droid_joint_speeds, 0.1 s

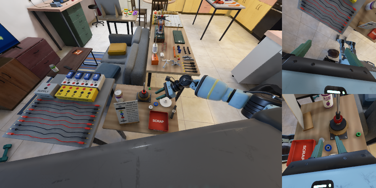R joints 74 49 -73 83 -67 48 -73, 521 -188 97, 10 73 -67, 99 -14 0, 40. L joints 43 118 7 117 126 -100 27, 309 430 510, 0 0 -100, 0 -100 0, 110. Torso joints 433. Base. Head -9 55. Camera 170 -12 652, 57 -9 -82, -16 -99 0

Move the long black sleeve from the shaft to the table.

[0.27, -0.24, -0.13, -0.03, -0.39, -0.31, 0.85, 0.67, 0.00, 0.00, 0.00, 0.00, 0.00, 0.00, 0.00, 0.00, 0.000, 0.000, 0.000, 0.00, 0.00, 0.00]
